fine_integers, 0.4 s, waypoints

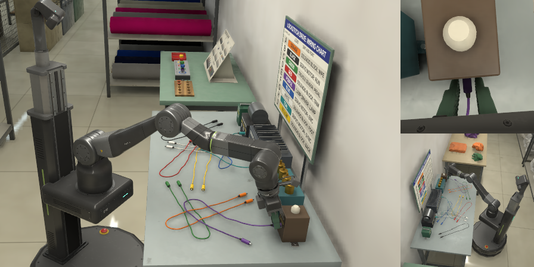R 856 -29 57, 24 15 -96, 53 -85 0, 21. Base. Camera 1137 -1179 921, -40 81 -43, 88 47 5
85587,-2881,5671,-29137,-8439,-4282,2140,0,0,0

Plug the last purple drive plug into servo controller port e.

83732,-4432,9019,-29712,-6721,-4442,2140,25,3,1
